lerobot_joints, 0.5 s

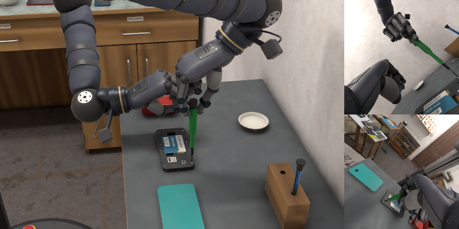R joints 75 15 -104 54 106 -103 -159, 501 -151 1022, -7 5 -100, -95 -31 5, 1, tips 14 38 124, 15 62 125, 7 45 62, -10 43 56, -21 40 52. L joints 21 -2 -84 60 -76 -89 106, 490 -36 961, 83 26 -49, -51 2 -86, 0, tips 21 -44 81, 17 -48 124, 6 -44 74, -10 -40 66, -23 -38 60. Torso joints 920. Base. Camera 509 -868 1489, -6 83 -56, 100 7 -1
{"right_j1.pos": 75.0, "right_j2.pos": 14.6, "right_j3.pos": -103.7, "right_j4.pos": 54.5, "right_j5.pos": 106.2, "right_j6.pos": -103.1, "right_j7.pos": -159.1, "right_grip.pos": 1, "right_thumb_x.pos": 13.7, "right_thumb_y.pos": 37.7, "right_thumb_z.pos": 124.0, "right_index_x.pos": 15.3, "right_index_y.pos": 62.2, "right_index_z.pos": 124.9, "right_middle_x.pos": 6.7, "right_middle_y.pos": 44.7, "right_middle_z.pos": 62.3, "right_ring_x.pos": -9.9, "right_ring_y.pos": 42.6, "right_ring_z.pos": 56.3, "right_little_x.pos": -21.0, "right_little_y.pos": 40.2, "right_little_z.pos": 52.4, "left_j1.pos": 20.6, "left_j2.pos": -2.0, "left_j3.pos": -83.9, "left_j4.pos": 59.9, "left_j5.pos": -76.1, "left_j6.pos": -88.6, "left_j7.pos": 105.9, "left_grip.pos": 0, "left_thumb_x.pos": 21.1, "left_thumb_y.pos": -44.0, "left_thumb_z.pos": 80.6, "left_index_x.pos": 17.2, "left_index_y.pos": -47.9, "left_index_z.pos": 124.4, "left_middle_x.pos": 6.1, "left_middle_y.pos": -43.7, "left_middle_z.pos": 74.1, "left_ring_x.pos": -10.2, "left_ring_y.pos": -40.4, "left_ring_z.pos": 66.4, "left_little_x.pos": -22.6, "left_little_y.pos": -38.3, "left_little_z.pos": 60.1, "t1.pos": 920.3, "forward.pos": 0.0, "left.pos": 0.0, "turn_left.pos": 0.0}

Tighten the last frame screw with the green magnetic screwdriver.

{"right_j1.pos": 74.9, "right_j2.pos": 14.5, "right_j3.pos": -103.7, "right_j4.pos": 54.2, "right_j5.pos": 106.1, "right_j6.pos": -103.0, "right_j7.pos": -159.2, "right_grip.pos": 0, "right_thumb_x.pos": 16.6, "right_thumb_y.pos": 55.6, "right_thumb_z.pos": 117.2, "right_index_x.pos": 18.3, "right_index_y.pos": 42.6, "right_index_z.pos": 117.8, "right_middle_x.pos": 6.6, "right_middle_y.pos": 44.3, "right_middle_z.pos": 63.1, "right_ring_x.pos": -10.5, "right_ring_y.pos": 42.1, "right_ring_z.pos": 56.7, "right_little_x.pos": -20.4, "right_little_y.pos": 40.2, "right_little_z.pos": 52.7, "left_j1.pos": 20.6, "left_j2.pos": -2.0, "left_j3.pos": -83.9, "left_j4.pos": 59.9, "left_j5.pos": -76.1, "left_j6.pos": -88.6, "left_j7.pos": 105.9, "left_grip.pos": 0, "left_thumb_x.pos": 21.1, "left_thumb_y.pos": -43.9, "left_thumb_z.pos": 80.6, "left_index_x.pos": 16.8, "left_index_y.pos": -47.8, "left_index_z.pos": 125.0, "left_middle_x.pos": 5.9, "left_middle_y.pos": -43.9, "left_middle_z.pos": 74.8, "left_ring_x.pos": -9.9, "left_ring_y.pos": -40.3, "left_ring_z.pos": 66.1, "left_little_x.pos": -22.6, "left_little_y.pos": -38.4, "left_little_z.pos": 60.0, "t1.pos": 920.3, "forward.pos": 0.2, "left.pos": -0.1, "turn_left.pos": 0.0}
